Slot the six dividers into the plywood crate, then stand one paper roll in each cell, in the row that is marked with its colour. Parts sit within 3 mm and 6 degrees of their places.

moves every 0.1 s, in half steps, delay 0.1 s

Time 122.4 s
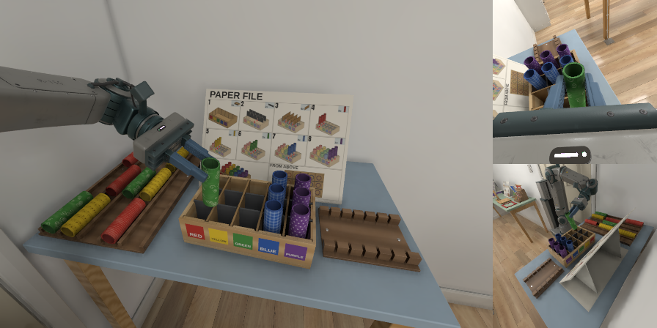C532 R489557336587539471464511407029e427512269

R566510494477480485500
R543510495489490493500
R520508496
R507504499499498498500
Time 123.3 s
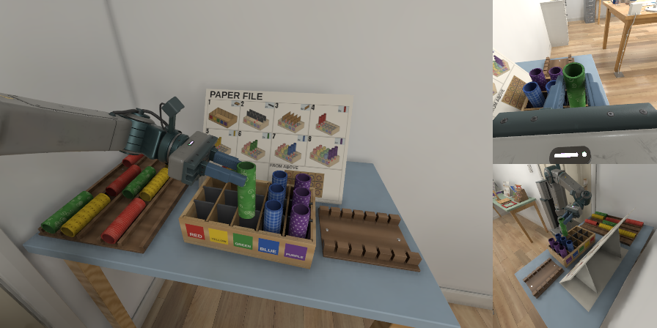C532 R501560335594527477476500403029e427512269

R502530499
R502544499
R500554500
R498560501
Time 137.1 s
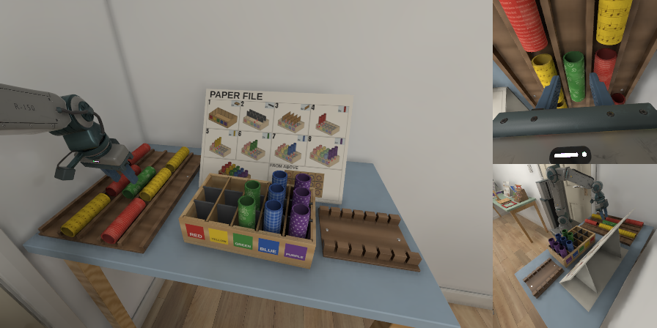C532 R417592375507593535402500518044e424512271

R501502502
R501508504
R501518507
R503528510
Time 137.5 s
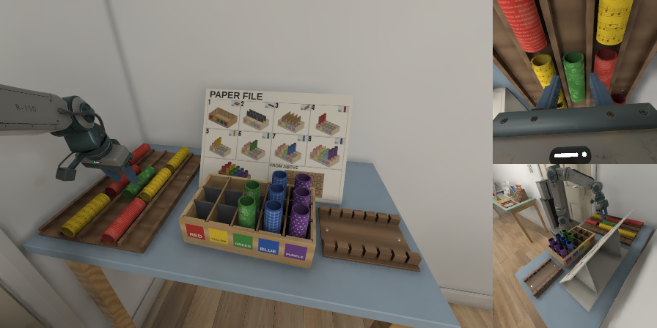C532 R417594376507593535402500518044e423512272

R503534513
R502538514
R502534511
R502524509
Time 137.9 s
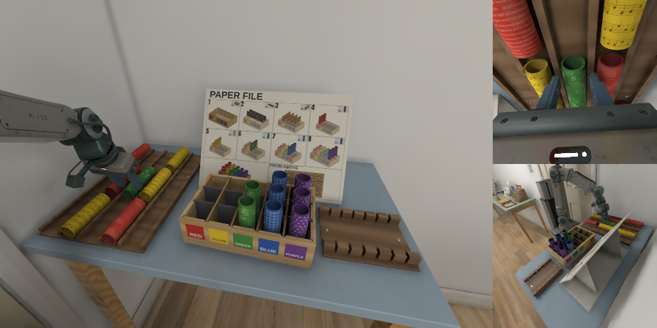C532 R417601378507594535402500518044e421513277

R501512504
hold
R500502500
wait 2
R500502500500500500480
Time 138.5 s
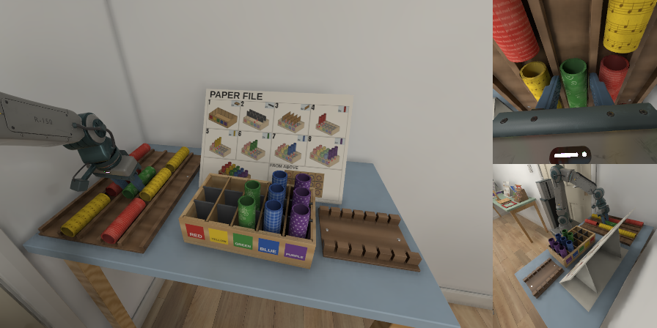C532 R417602379507593535402500518044e420513278

hold
R498502501
hold
R501494502
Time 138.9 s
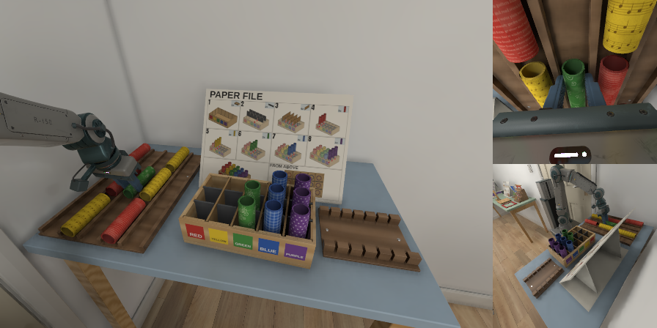C532 R417602379507593535402501518029e420513278

R500484500
R504460499496498498492
R510434497493494495500
R529416494481484487500
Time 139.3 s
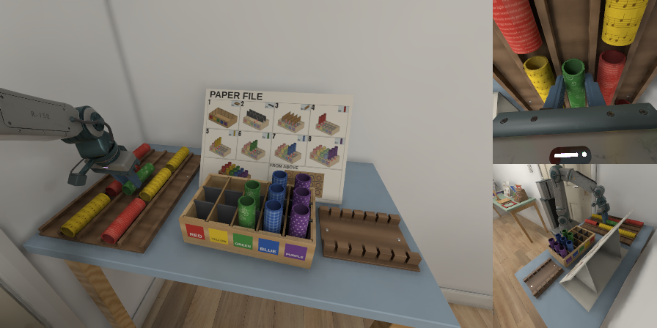C532 R418595379508594533401502516029e421513276

R552410487466472476504
R575416483453462469500
R592426479447458466500
R602438478446458465500e474514562
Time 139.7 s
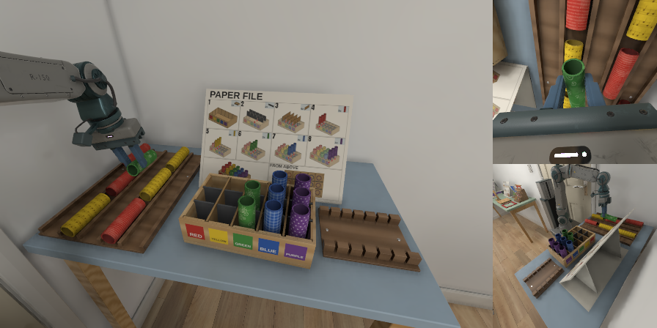C532 R431578375520598509403521490029e419514282

R610448477446456462500
R611454479446456462500
R618458478445456463500
R619462479445456463500
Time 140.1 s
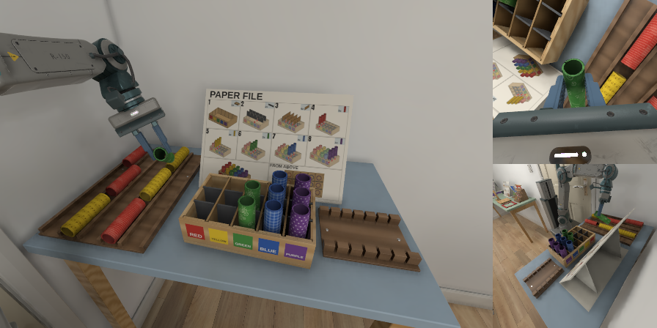C532 R453568370544588483418532452029e416516293

R619464479446456462500
R622468480446456462500
R623472481446454462500
R622478482445454463500
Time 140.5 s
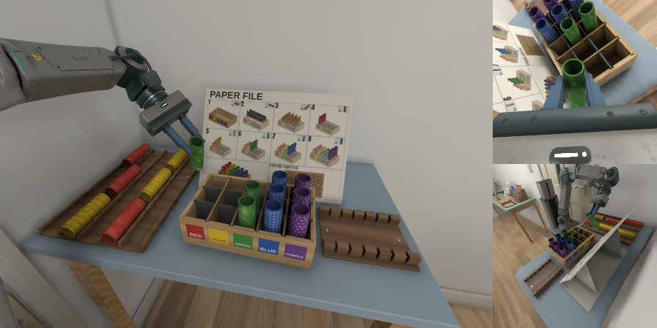C532 R480560365573562471449522417029e417518297

R620482484446456462500
R613494485453462467500
R603504485465470475500
R582510485477480485500
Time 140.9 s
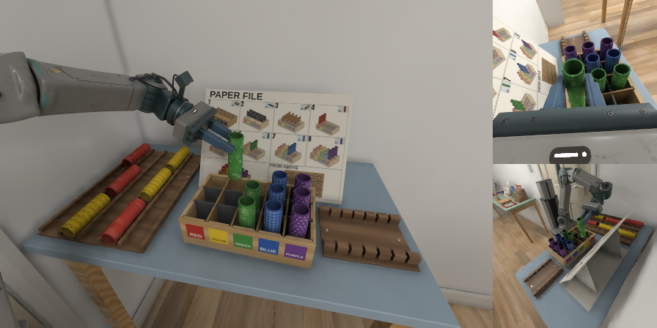C532 R499559362588539475471504404029e419517296

R557512490489488493500
R530510495
hold
hold
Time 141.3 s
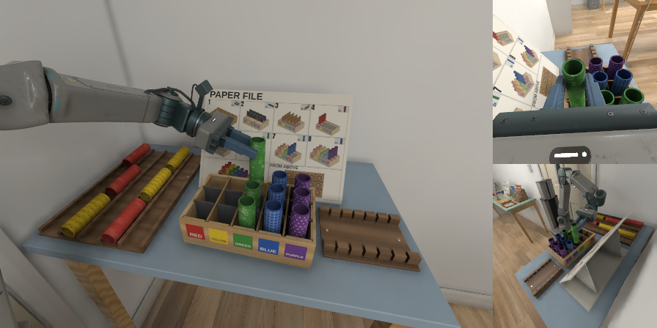C532 R507561361591536478476500403029e421517296

R500500500
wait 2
R500506500
R500516500
R500530500e490504516
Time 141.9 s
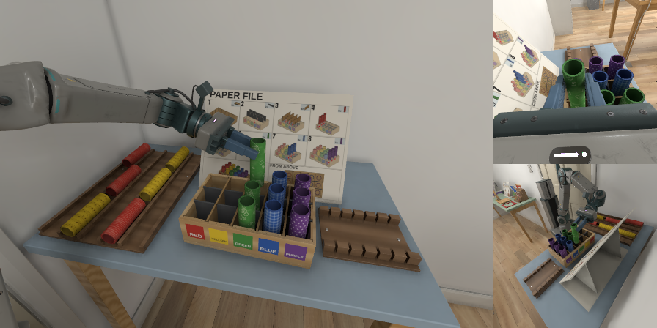C532 R507562361591536478476500403029e421517296

R500544500e488506520
R500554500e491508523
R502560499e497510524
R500558500
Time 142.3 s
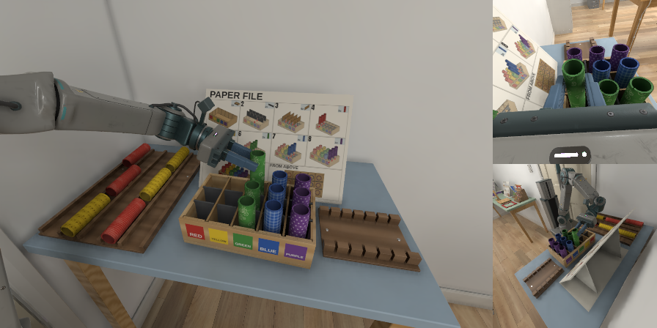C532 R508574361591535478476500403029e419519301

R498554501500500500500
R500540500
R500528500
R500516500
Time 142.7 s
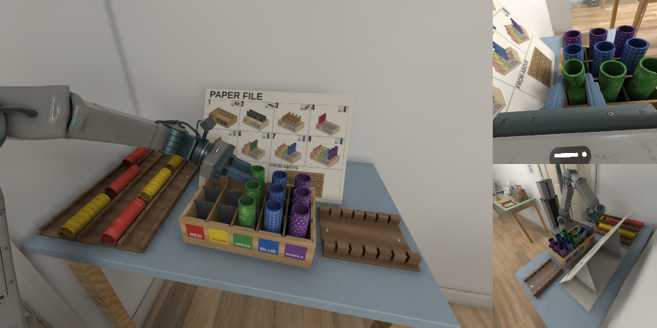C532 R507581361591535478476500403029e418520305

R500508500
hold
hold
R500500500500500500515
hold
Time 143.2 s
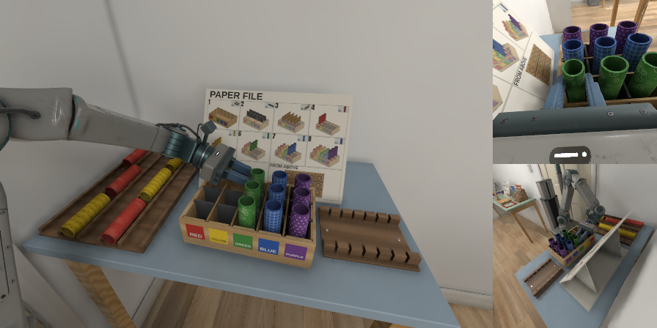C532 R507582361591535478476500403029e418521305

hold
hold
hold
R491494502
R477488504
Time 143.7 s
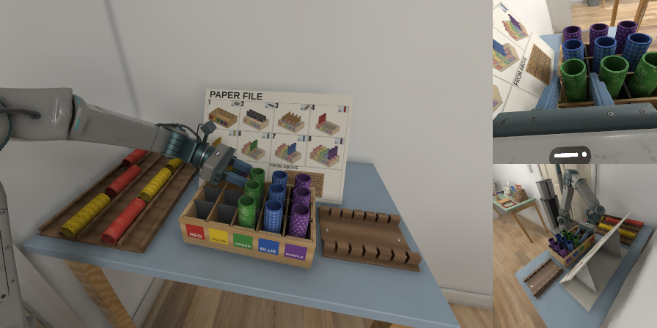C532 R506581362591535478476500403044e418521305

R453478506
R430474507501502502500
R402478500508508506500
R383488490519516513500
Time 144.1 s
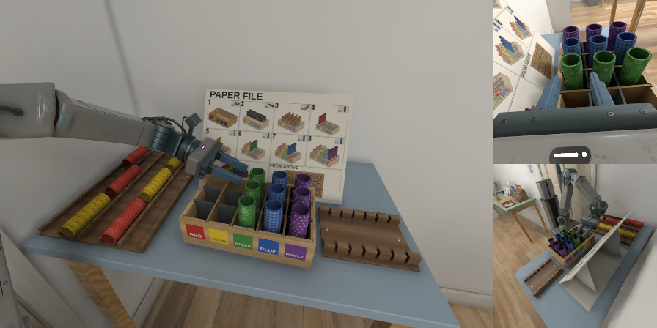C532 R494577362590537477474502403044e416519300

R380500477534528521500
R384510473543538529500
R390518470550542534500
R392522472551544535500
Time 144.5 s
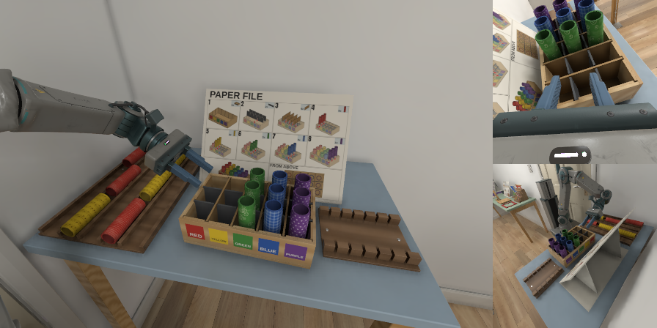C532 R470579358576559472452521415044e415516292

R393522470552544537500
R392524472552544537500
R392524469551544535500
R392524472550544536500
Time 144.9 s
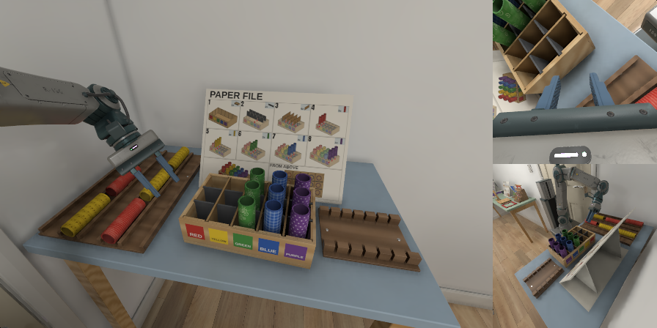C532 R449583352552583480424533443044e420513279

R391520475551544538500
R391518477552544537500
R391518477552544537500
R392518479552544537500
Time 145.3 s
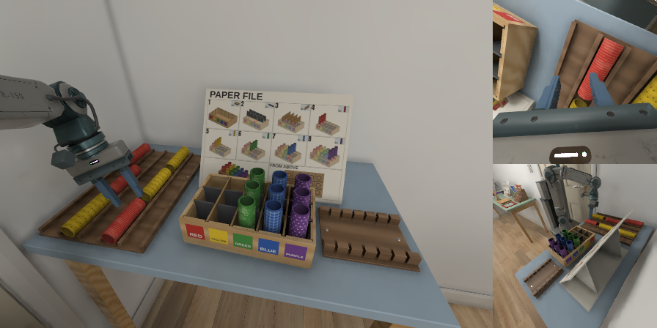C532 R427587348527596501406527480044e428512263

R394516478551542535500e553512420
R395514479550540534500
R402512478540532529500
R414510479528524521500
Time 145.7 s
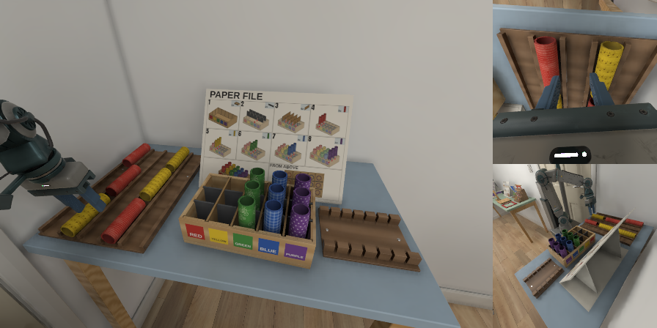C532 R406590343510595529401507512044e436515249

R436508484516514513500
R460506490
R482504494
hold
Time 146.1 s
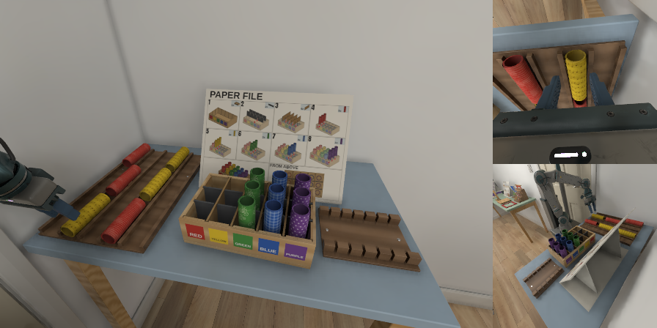C532 R397592341508593535402501518044e436515247

hold
hold
R500506503
R501512504
R502524509
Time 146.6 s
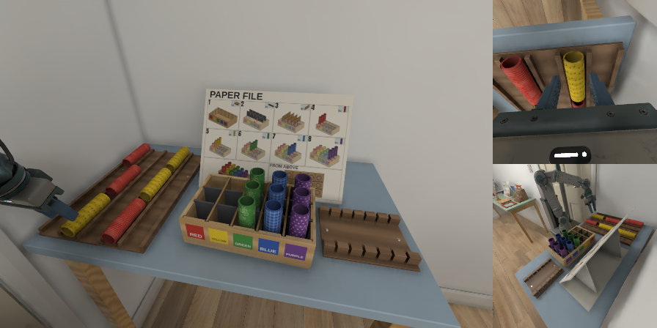C532 R397592341507593535402501518044e435515248

R503532513
R503536516
R503536513
R503528510
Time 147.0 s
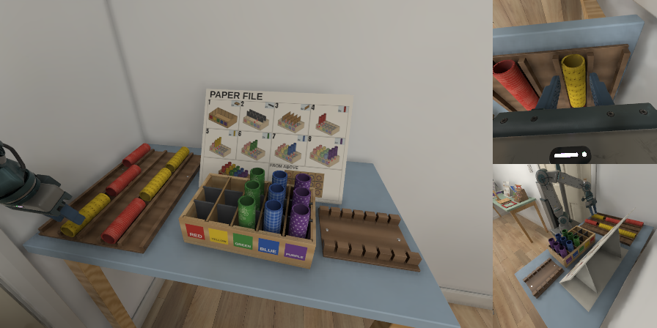C532 R397599344507593535402501518044e433514252

R501518507
R500508503
hold
R500502500
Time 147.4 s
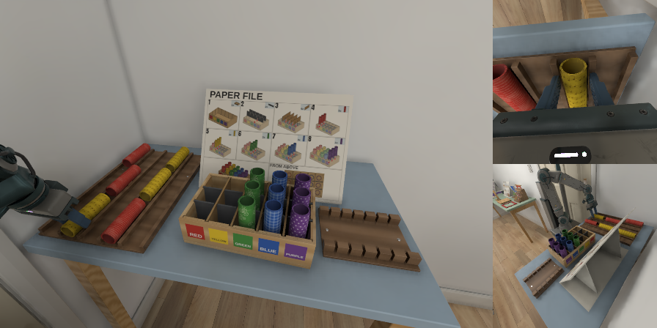C532 R397602345507593535402501518044e432513253

hold
hold
R500502500500500500480
hold
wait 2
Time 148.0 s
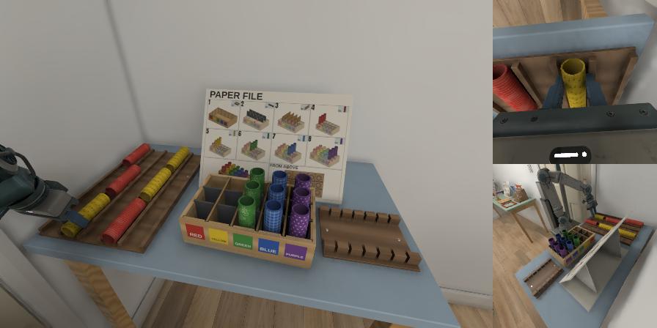C532 R397602345507593535402501518030e432513253

R500496500
R500484500
R506464500497498500492
R516444500495496497500
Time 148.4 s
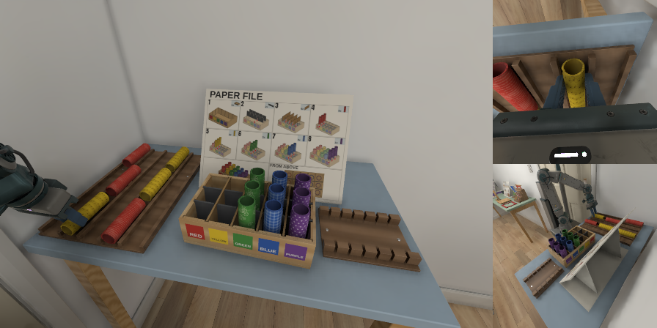C532 R398597345507594534402501517029e432514252

R538432499484486490500
R564428495468474478504
R587432494456464470500
R598440492449458465500
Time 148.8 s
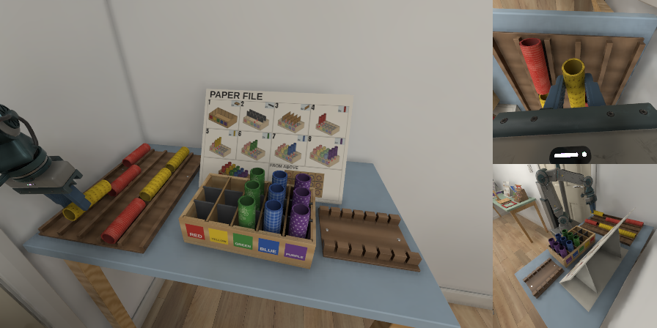C532 R409585344514597518401515500029e433514253

R604446492445456463500
R608450494443456462500
R610452496445456460500
R612452496446454462500
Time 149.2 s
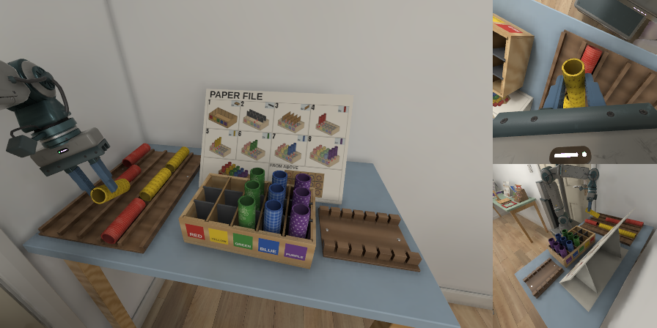C532 R430574342537592489413531462029e427512263

R612452496446454462500
R615454496446456462500
R615456496445456460500
R615460496443456462500
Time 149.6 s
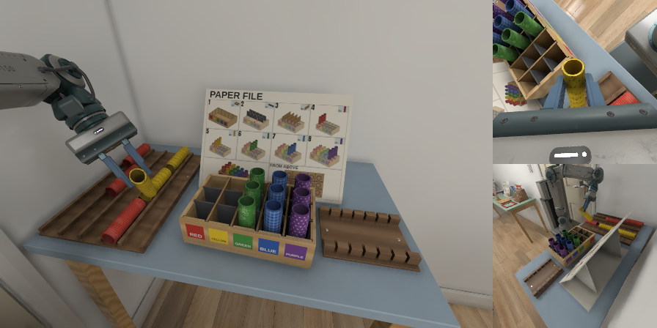C532 R453565341563573473437528427029e424512270

R617466495445454463500
R617474495448454463500
R613486493453460467500
R601498492464468473500
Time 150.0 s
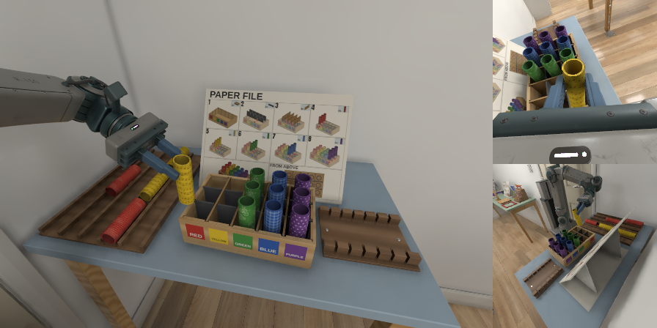C532 R475560340585545474467508406029e425512270

R580506492477480483500
R554508493489488491500
R530508495
R513504497
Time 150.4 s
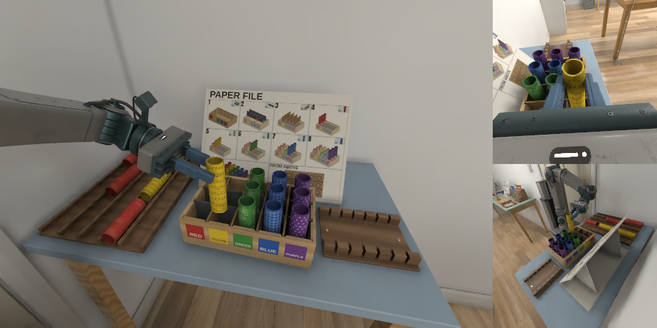C532 R488561338591535478476500403029e426512268

hold
hold
hold
R500508500
R500516500
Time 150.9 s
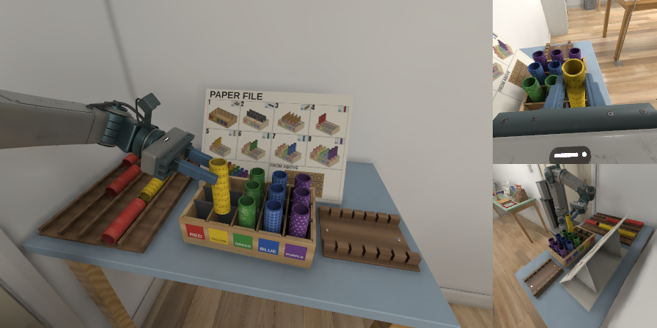C532 R488561338591535478476500403029e426512268

R501530502
R501542502
R500554500
R499560498498500501500
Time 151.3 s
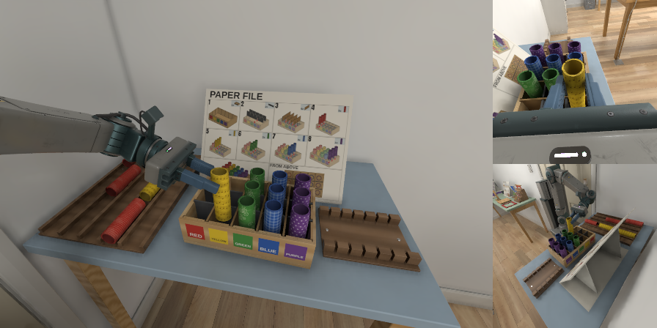C532 R488569338591535478476500403029e425512272

R500558500
R500552500
R500540500
R500528500
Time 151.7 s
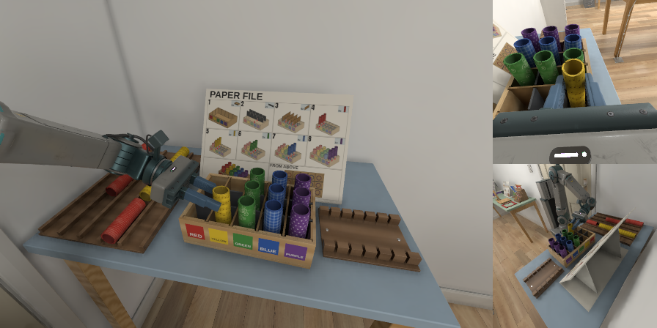C532 R488580338591535478476500403029e423513278

R500516500
R500508500
R500504500
hold
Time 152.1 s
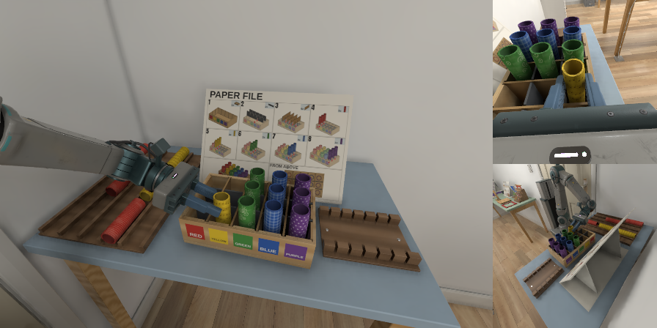C532 R488582338591535478476500403029e422513279

hold
R500500500500500500515
hold
hold
hold
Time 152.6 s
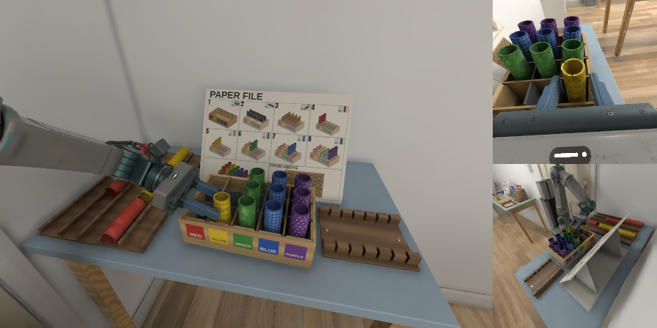C532 R488582338591535478476500403044e422513279

hold
R491494502
R478488505
R454478513
R435472519503502503500
R420478526516514510500
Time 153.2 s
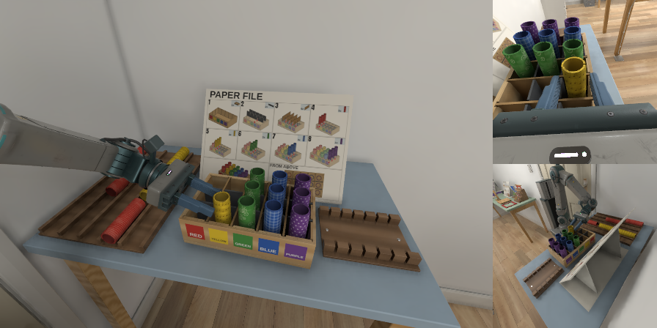C532 R482579340591535478476500403044e422513278

R417490529531528521500
R424504531544538530500
R435512529551542535500
R442516528554546535500
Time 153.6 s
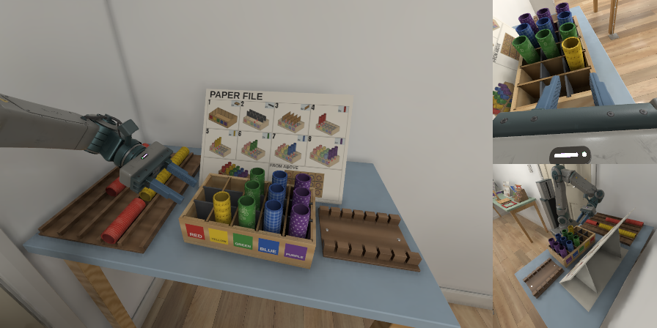C532 R466578346579554472457517411044e420513281

R444518530554546535500
R444520533554544535500
R445520534555544537500
R445520537554544538500
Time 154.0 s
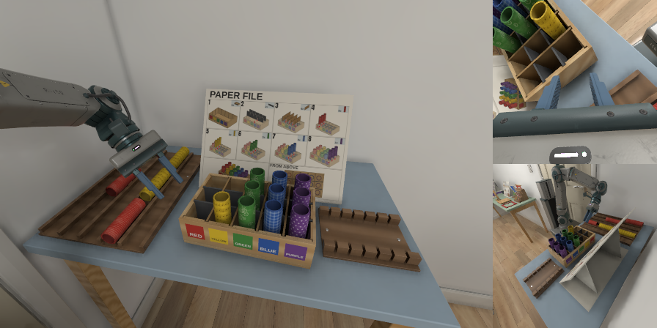C532 R455582352555581477427532439044e421513280

R447520537552544537500
R447520540552544537500
R447520540554544535500
R449520541555544537500
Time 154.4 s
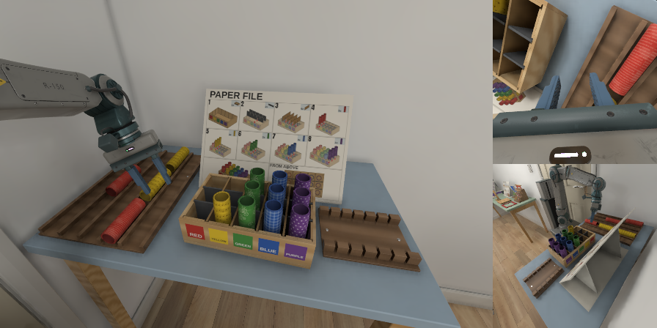C532 R444586360528596498406527477044e423512274

R451520542554542535500e526498457
R456518541547538531500
R457518536538530526500
R467516529524520516500
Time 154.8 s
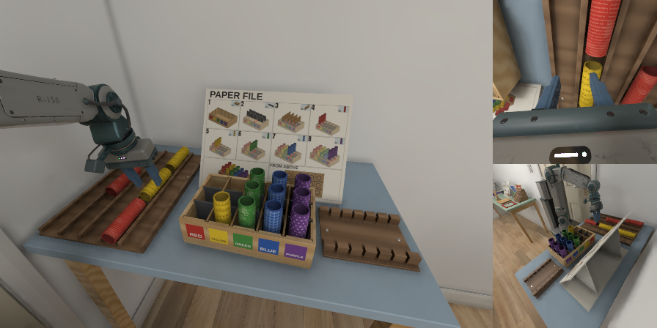C532 R434590369510596527401507511044e427512267

R476512521513510510500
R486506512
hold
hold
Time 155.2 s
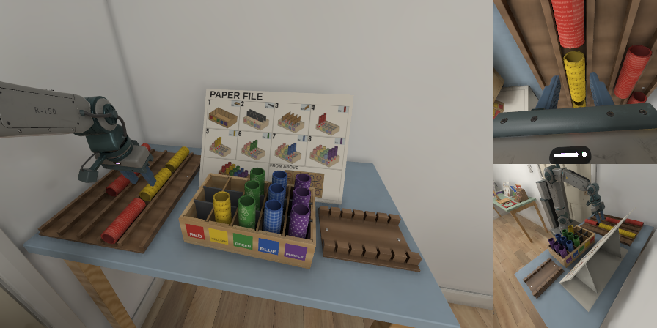C532 R430592372507594534402500518044e426512268

hold
R501506502
R501514504
R502524509
R502532511
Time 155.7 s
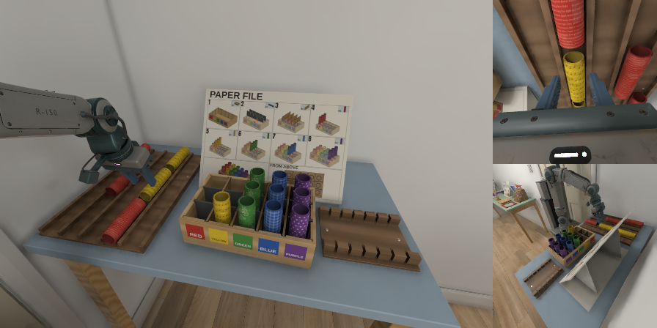C532 R430593373507594535402500518044e426512269

R502538514
R502538514
R502528511
R501518507
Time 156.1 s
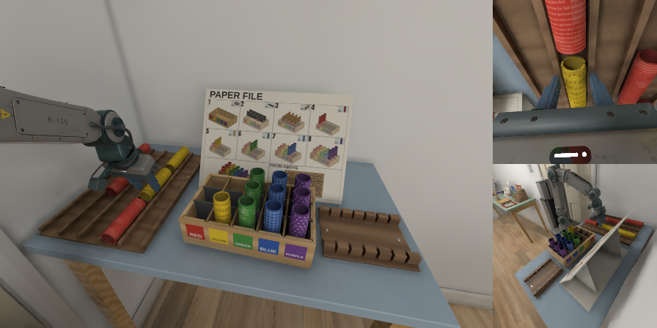C532 R430601376507594534402500518044e423512275

hold
hold
R500502500500500500480
hold
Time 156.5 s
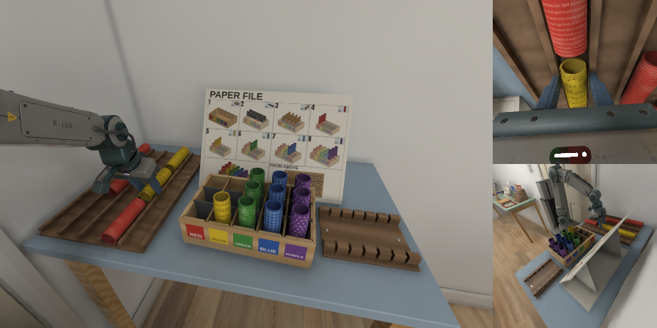C532 R430602376507594535402500518042e423513275

hold
hold
R501500502
R501488502
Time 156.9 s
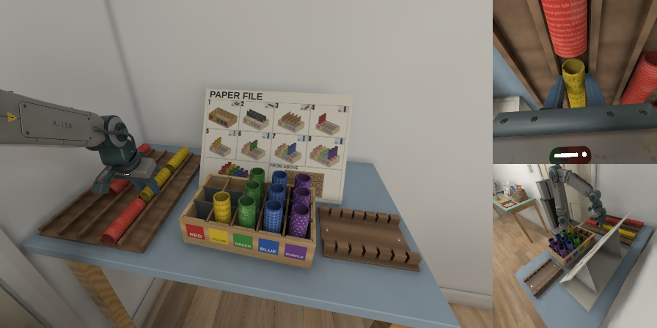C532 R430602376507594535402500518029e423513275

R500472500499498498492
R503444497492492494500
R509422492482484489500
R522412486465472477504
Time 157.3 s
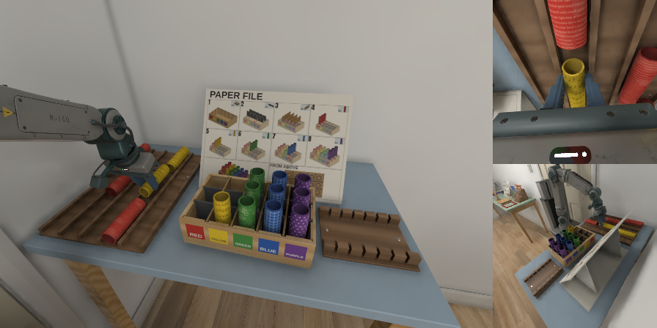C532 R431594376508595532401504515029e423512274

R534414479451462468500
R549420474443454462500
R562426468441452461500
R575434465439452460500
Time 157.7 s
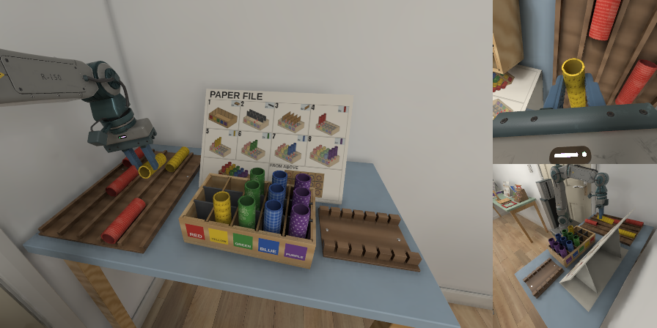C532 R440575370527596500406526478029e419514283

R584444465441452459500
R592454463441452459500
R598462461441452459500
R599470462439452460500
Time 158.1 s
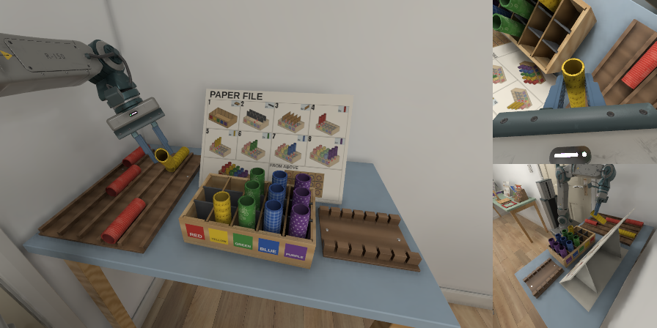C532 R458565363555580477428531437029e417515289

R601476464439452460500
R600482467441452459500
R599486468443452462500
R590492470451460468500
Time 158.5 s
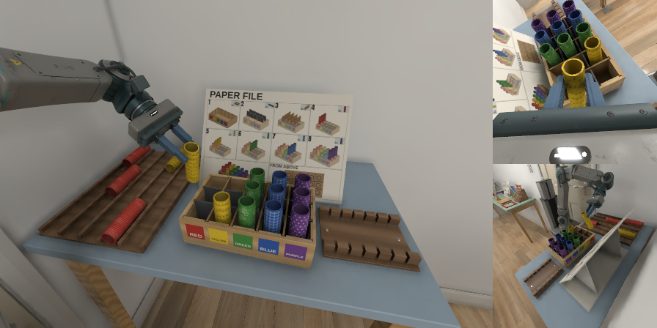C532 R477561356581551472460514409029e419514287

R583496474462468474500
R564500479477480483500
R542502485
R519504494496496498500
